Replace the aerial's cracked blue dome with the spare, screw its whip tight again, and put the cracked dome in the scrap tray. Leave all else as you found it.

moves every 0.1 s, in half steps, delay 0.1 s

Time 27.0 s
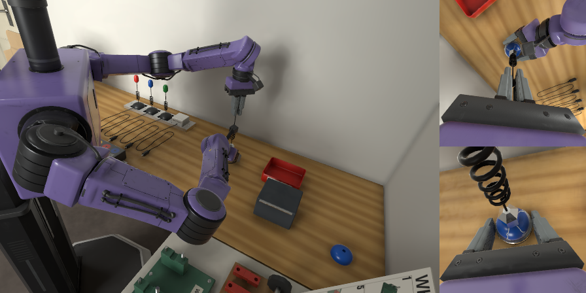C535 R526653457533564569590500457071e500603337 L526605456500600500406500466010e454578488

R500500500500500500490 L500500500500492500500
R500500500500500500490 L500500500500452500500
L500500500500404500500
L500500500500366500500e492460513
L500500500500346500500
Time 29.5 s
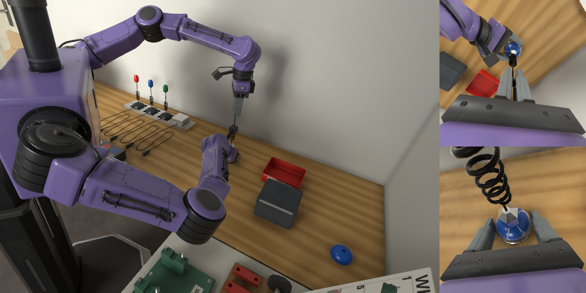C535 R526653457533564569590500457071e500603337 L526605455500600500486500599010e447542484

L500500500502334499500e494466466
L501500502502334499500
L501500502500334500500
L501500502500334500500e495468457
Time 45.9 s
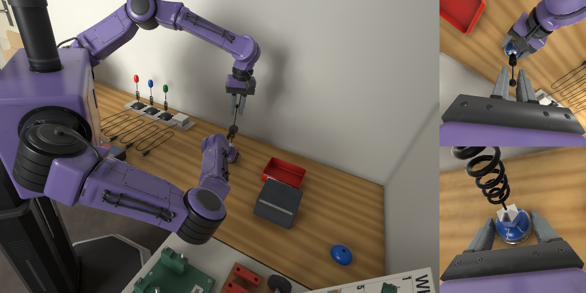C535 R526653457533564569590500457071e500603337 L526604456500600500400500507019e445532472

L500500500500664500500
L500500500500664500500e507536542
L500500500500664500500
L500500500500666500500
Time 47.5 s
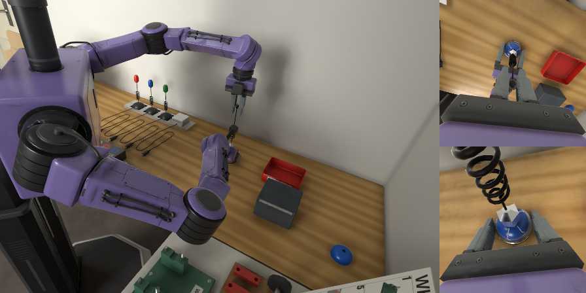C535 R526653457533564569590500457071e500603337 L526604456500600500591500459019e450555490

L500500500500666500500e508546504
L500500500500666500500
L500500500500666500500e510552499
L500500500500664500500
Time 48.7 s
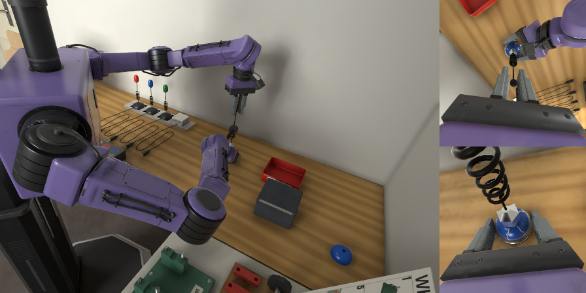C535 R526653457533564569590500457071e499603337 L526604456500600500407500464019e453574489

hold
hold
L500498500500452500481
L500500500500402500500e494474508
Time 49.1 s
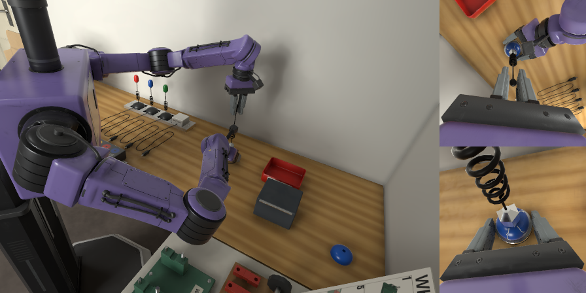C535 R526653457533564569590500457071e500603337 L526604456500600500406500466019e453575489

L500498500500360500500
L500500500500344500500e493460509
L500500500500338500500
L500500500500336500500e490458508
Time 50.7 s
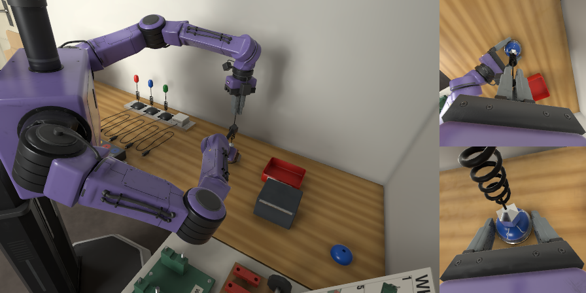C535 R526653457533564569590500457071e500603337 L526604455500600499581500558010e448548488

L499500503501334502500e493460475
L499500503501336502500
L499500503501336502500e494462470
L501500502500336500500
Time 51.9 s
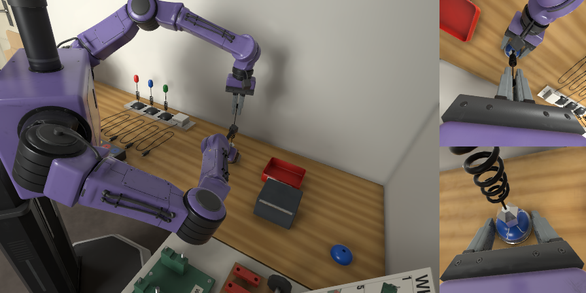C535 R526653457533564569590500457071e500603337 L526604455500600500400500501010e445533473

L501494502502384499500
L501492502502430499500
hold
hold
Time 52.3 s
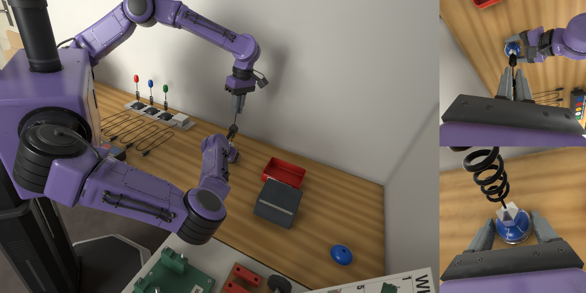C535 R526653457533564569590500457071e500603337 L526603456500600500417500444010e444530467

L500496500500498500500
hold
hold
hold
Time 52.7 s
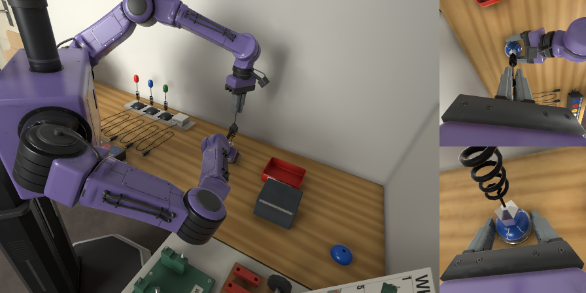C535 R526653457533564569590500457071e500603337 L526603456500600500419500442010e444529467

R500500500500500500513 L500486500
L498476501
R500500500 L486466509
L471464521e470466504
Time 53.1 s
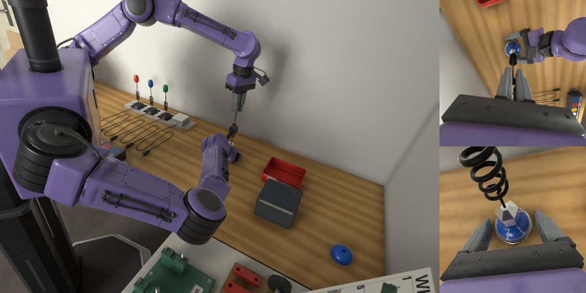C535 R526653457533564569590500457084e500603337 L526601456500600500419500442010e444529466

L450470539
R498498501498500501500 L434480553
R498494501491500503500 L422490562
R498488501484500508500 L420498563
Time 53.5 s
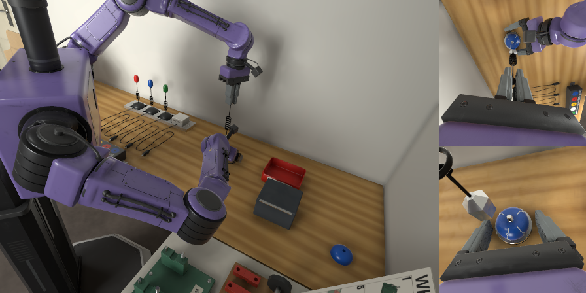C535 R526653457533565569590500457084e500603337 L519596461501600500419501442010e438523468

R501484502476500511500 L428502555
R500482500473500514500 L440504545
L460502529
R500492500487500507500 L478502516
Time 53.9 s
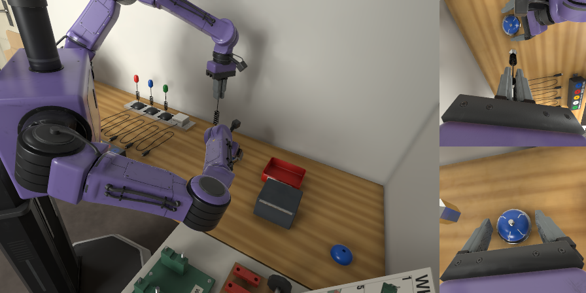C535 R527650457529574561590500457084e502597341 L508597470501600500419500442010e428517474

hold
hold
R500498500
hold
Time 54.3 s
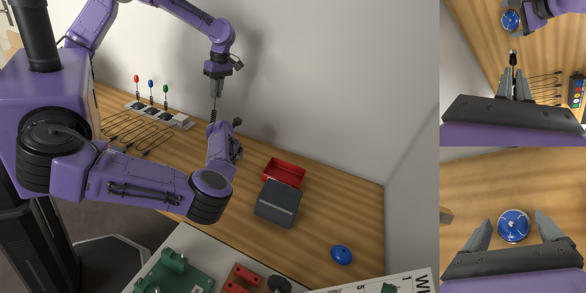C535 R527650457528577558590500457084e502595343 L506597471500600500419500442010e426516475

hold
hold
R499500498500500500460
R500500500500500500460
R500500500500500500460
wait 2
R497500499500500500460
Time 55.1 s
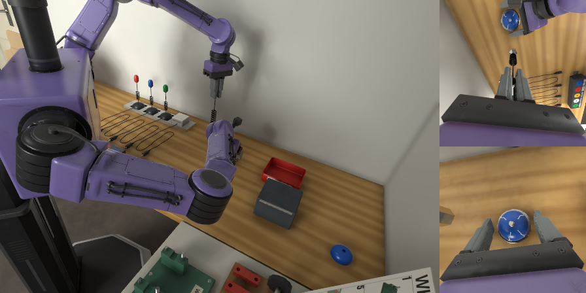C535 R527649457528577558590500457064e502594343 L506597471500600500419500442010e426516475

R499502498500500500490
R499502498500500500490
R500490500500500500490
R500472500
R500452500
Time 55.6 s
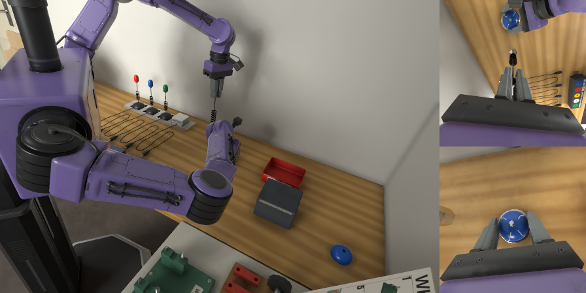C535 R527649457527577558590500457055e502594343 L506597471500600500419500442010e426516475

R500440500
R503442490500504500500
R511450477500514500500
R526470453498532501500
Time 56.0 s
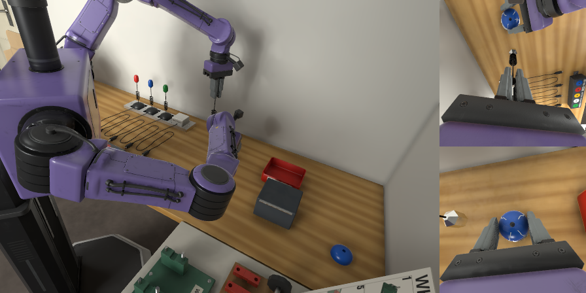C535 R527641457528576558590500456055e503591342 L506597471500600500419500442010e426516475

R539492424500550500500
R550516401500564500500
R554536391500572500500
R551552399500566500500e493520462
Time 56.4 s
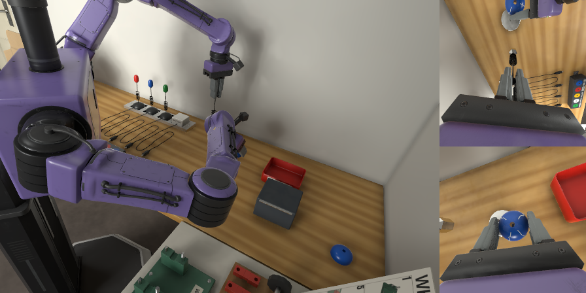C535 R532640446541577549576500435055e504588336 L506597471500600500419500442010e426516475

R541566417499554498500e491530476
R527568444499538498500
R514560467
R507542485
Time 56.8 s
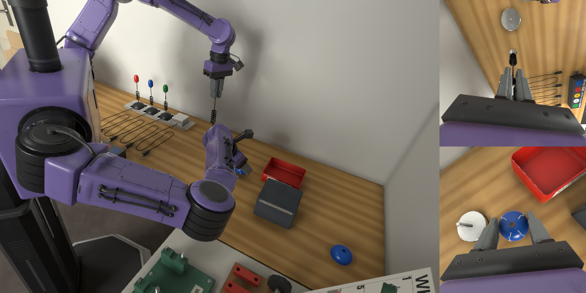C535 R539650433554577535555500416055e502593331 L506597471500600500419500442010e426516475

hold
hold
hold
hold
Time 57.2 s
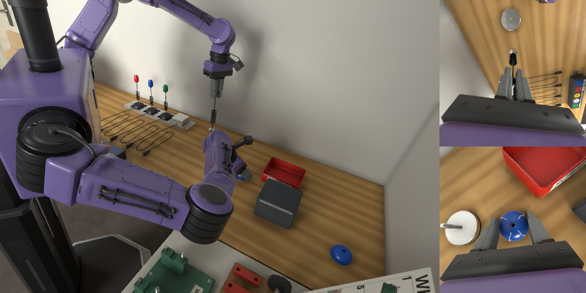C535 R539653432555576534553500415055e502594331 L506597471500600500419500442010e426516475

R500502500500500500529
hold
hold
hold
R494492496
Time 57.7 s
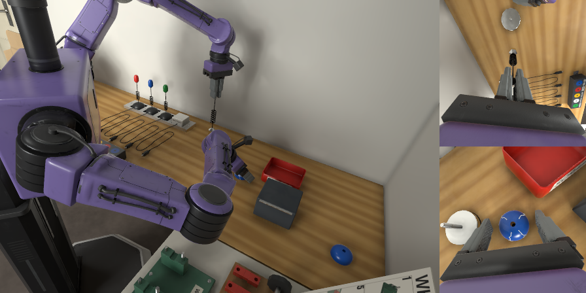C535 R539653432555576534553500415084e502594331 L506597471500600500419500442010e426516475

R483474489
R484448478500502500500
R496424470500508500500
R518404455500514500500
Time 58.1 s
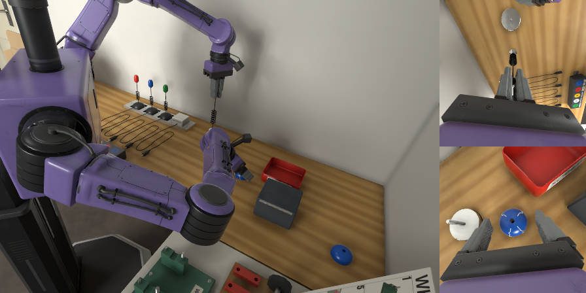C535 R537649430555576534553500415084e502592330 L506597471500600500419500442010e426516475

R539388442498520501500
R556380425498526501500
R568380410501532502500
R576386398501536502500e489450445
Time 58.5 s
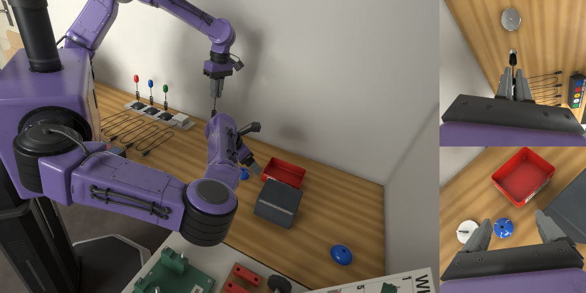C535 R543632422558576528544500410084e503584324 L506597471500600500419500442010e426516475

R582398390501540502500
R590414383500544500500
R597432374498546501500
R602454370498548501500
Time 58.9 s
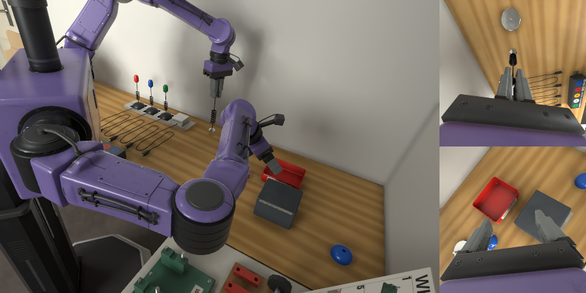C535 R555617405562577516524501403084e501577316 L506597471500600500419500442010e426516475

R604476365500550500500
R605502365500550500500
R603526367499550498500
R599550373499546498500e497524492 Le502500499
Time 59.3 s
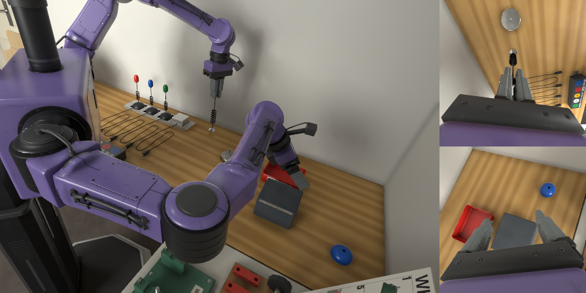C535 R573614382564577497495501400084e498574310 L506597471500600500419500442010e426516475

R595572379499544498500
R589590387500542500500
R582606398500538500500
R569610414497532499500
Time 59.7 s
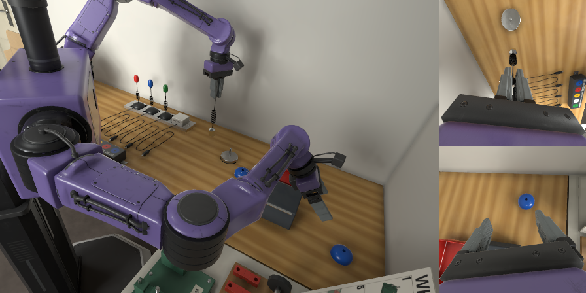C535 R586624366562577485475500403084e498577310 L506597471500600500419500442010e426516475

R553606434497524499500
R535582456499516498500
R519552476
hold
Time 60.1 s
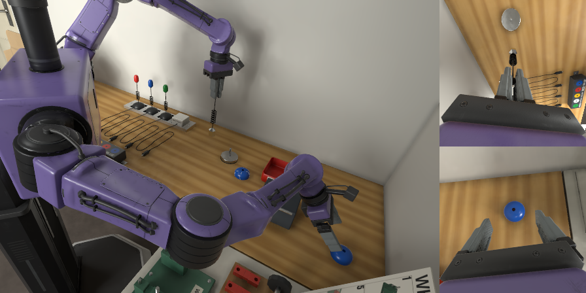C535 R595640356559577476462500407084e500584314 L506597471500600500419500442010e426516475

R501510497500502500500
hold
hold
R500500500
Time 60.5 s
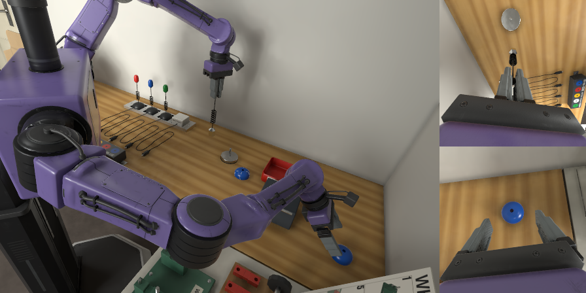C535 R595641355559577475462500408084e500585315 L506597471500600500419500442010e426516475

R508510497
R523528492
R534546488
R541556485
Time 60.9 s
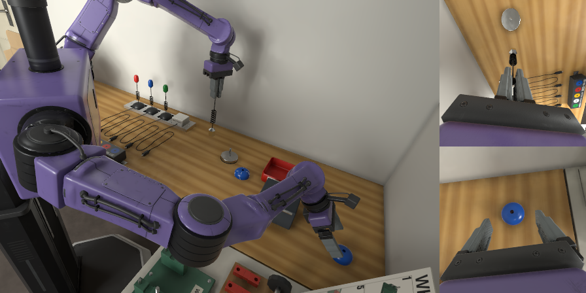C535 R597643355559577475461500408084e500585316 L506597471500600500419500442010e426516475

R540552486
R534544488
R523530492
hold
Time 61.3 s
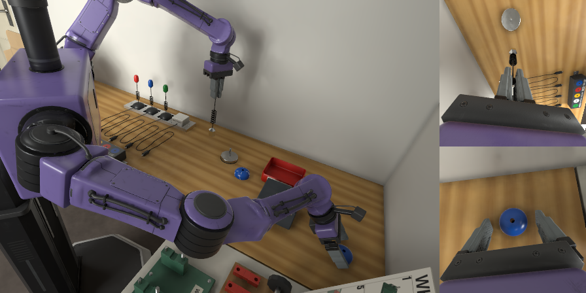C535 R603652352559577475461500408084e501590323 L506597471500600500419500442010e426516475

hold
hold
hold
hold
R500500500499500498460
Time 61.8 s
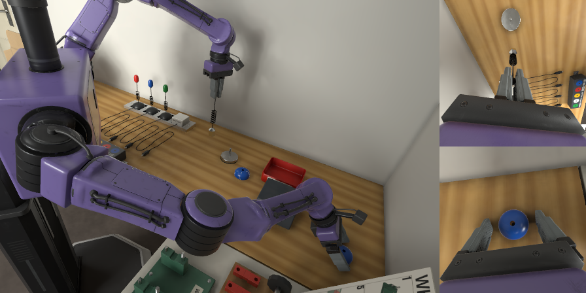C535 R604653352559577475461500408084e501591324 L506597471500600500419500442010e426516475

R500500500499500498460
R500500500500500500460
R499500498500500500490
R499486503500498500490
R495460510500496500490
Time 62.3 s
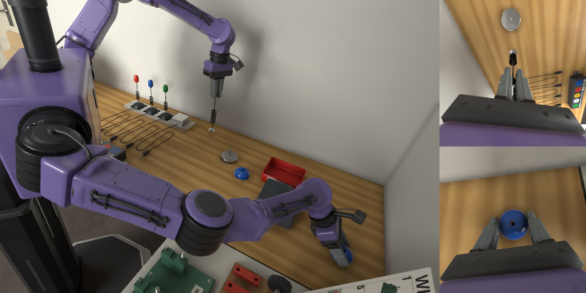C535 R604653352559577475462500408055e501591324 L506597471500600500419500442010e426516475

R484430531500488500500
R466406559500478500500e494462460
R448394587500466500500e489462453
R432394607500456500500
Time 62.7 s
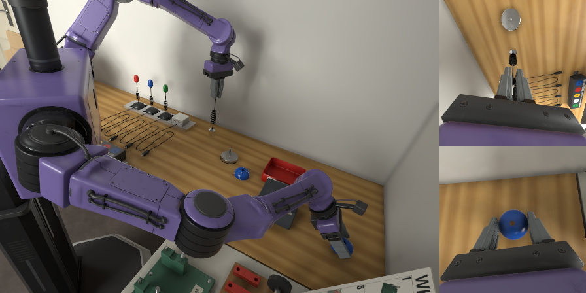C535 R601643357561576479468500405055e501586318 L506597471500600500419500442010e426516475

R421400622500448500500
R409412630501444502500
R401424638501442502500
R395436640501438502500
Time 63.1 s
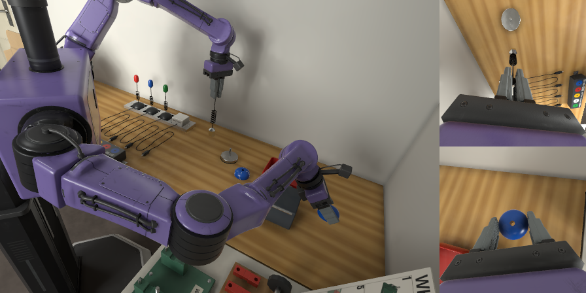C535 R589628376565576496494500400055e500580313 L506597471500600500419500442010e426516475

R389448642500436500500
R384462644500434500500e501496504
R379474643500434500500 Le500502506
R375488643501434502500
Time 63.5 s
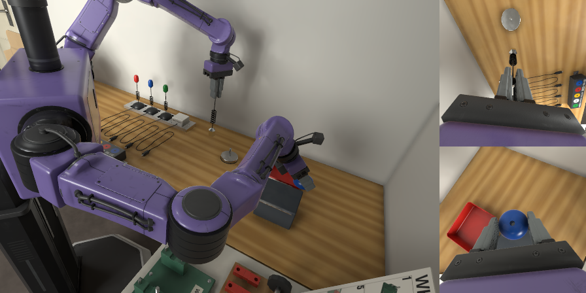C535 R575621394563576514522500403055e500578313 L506597471500600500419500442010e426516475

R372500640501434502500
R369512638501434502500
R366526635500434500500
R366538629500436500500
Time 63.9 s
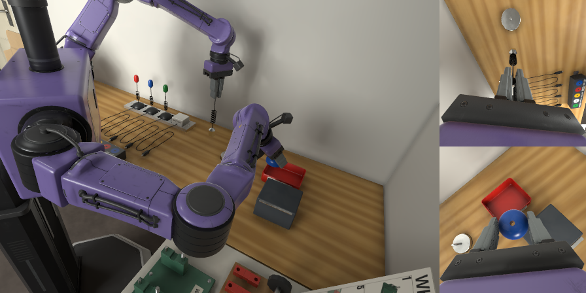C535 R556620416554577534554500416055e501579317 L506597471500600500419500442010e426516476

R365552623500436500500
R367564616501438502500
R375572602503444501500
R392572583503454501500
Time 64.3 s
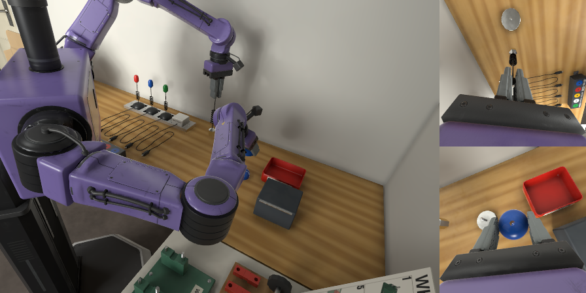C535 R536627435540577550579499438055e503582324 L506597471500600500419500442010e426516476

R419560559503466501500e500538534
R451540535e498530524
hold
R492506507500496500500
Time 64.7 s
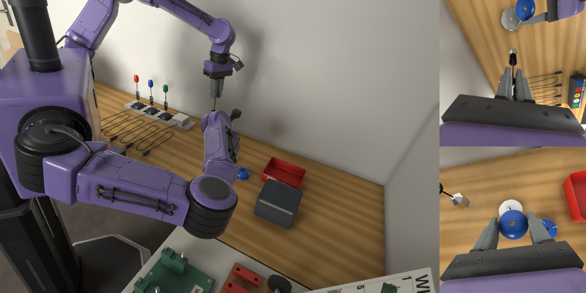C535 R522636446528577558590500456055e503588330 L506597471500600500419500442010e426516476

hold
hold
hold
R508502516
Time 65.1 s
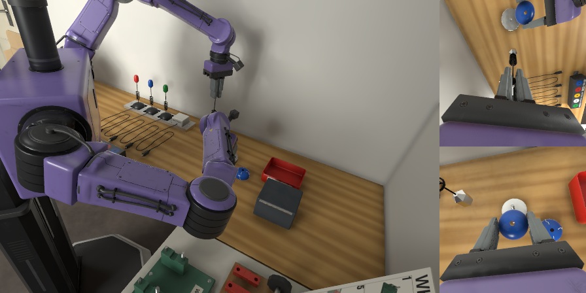C535 R521637446527577558590500457055e503589331 L506597471500600500419500442010e426516476

R516504533
R523506547
R525506551
R522506543
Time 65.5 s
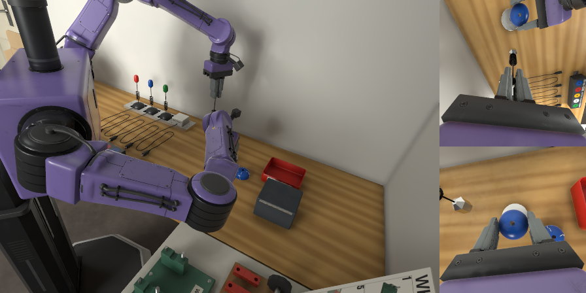C535 R524638451527577558590500457055e503589335 L506597471500600500419500442010e426516476

R516504533
R509506520
R503510509
R503514503
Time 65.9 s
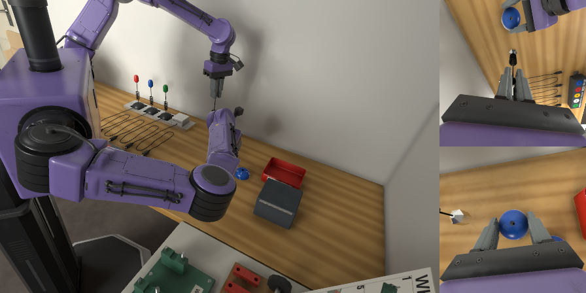C535 R526639456527577558590500457055e504590341 L506597471500600500419500442010e426516476

R500516500
R500512500
hold
hold
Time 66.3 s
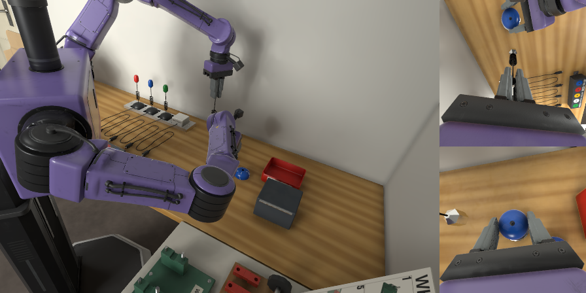C535 R526641456527577558590500457055e503591341 L506597471500600500419500442010e426516476

hold
hold
R500512500
R500524500
R500536500
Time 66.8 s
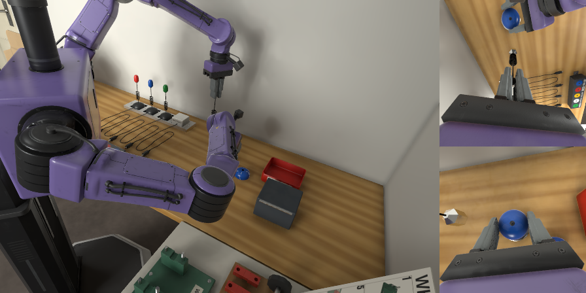C535 R526642456527577558590500457055e503591341 L506597471500600500419500442010e426516476

R500540500
R499538498
R500530500
hold
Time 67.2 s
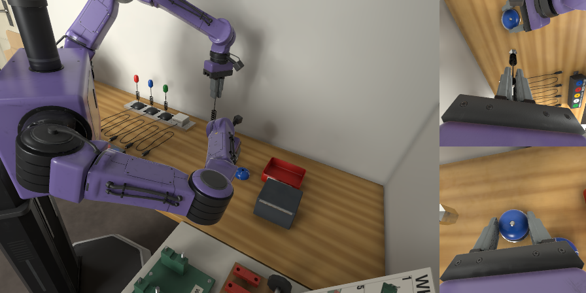C535 R527648456527577558590500457055e503594342 L506597471500600500419500442010e426516476

hold
hold
hold
R500502500500500500535
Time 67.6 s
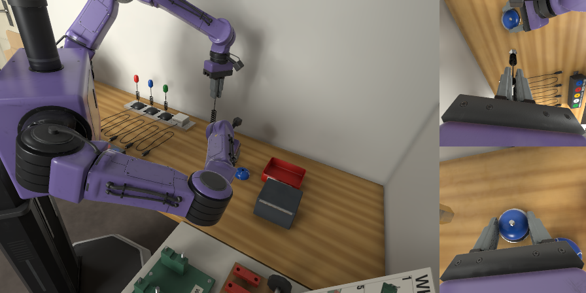C535 R526649456527577558590500457055e502595342 L506597471500600500419500442010e426516476

hold
hold
hold
R500502500506500498500
R500508500516500492500
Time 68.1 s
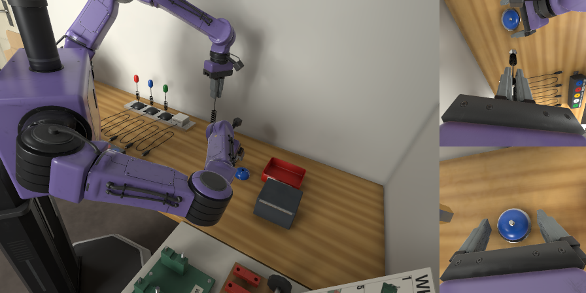C535 R526650457527576558590500457090e502595342 L506597471500600500419500442010e426516476

R500514500524500489500
R498516501528500488500
R498512501522500490500
R498508501514500493500
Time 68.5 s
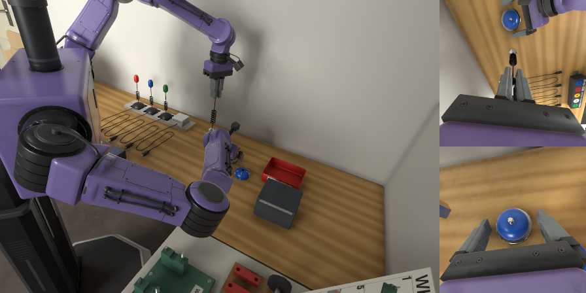C535 R527652457531568566590500457090e501599339 L506597471500600500419500442010e426516476

hold
hold
hold
hold
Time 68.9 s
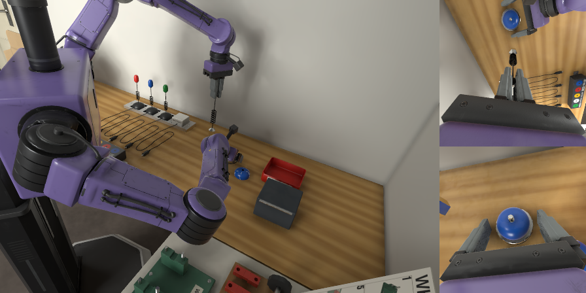C535 R526652457533564569590500457090e500602337 L506597471500600500419500442010e426516476

R501500497500500500460 L511498490
R502500499500500500460 L524496479
R500500500500500500460 L544494463
R500500500500500500490 L559494451
R500500500500500500490 L569496443
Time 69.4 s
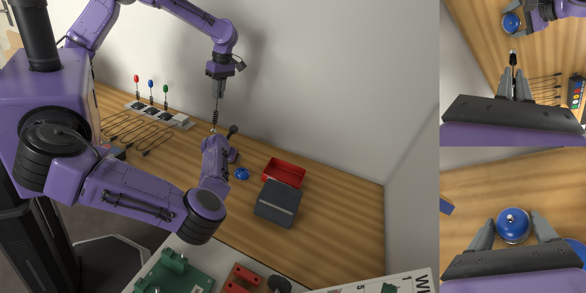C535 R526652457533564569590500457071e500602336 L509597469500600500419500442010e429517474

R500500500500500500490 L571498438
L566502442
L558504449
L544510463
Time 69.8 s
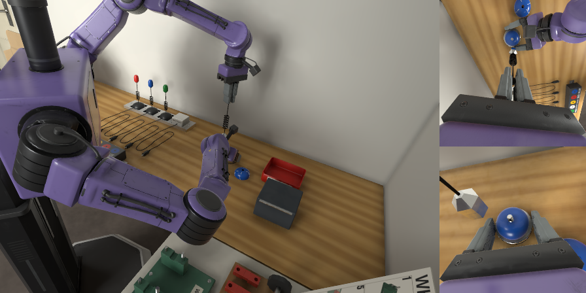C535 R526652457533564569590500457071e500602336 L519596460500600500419500442010e438523467

L531512474
hold
L508506493
hold
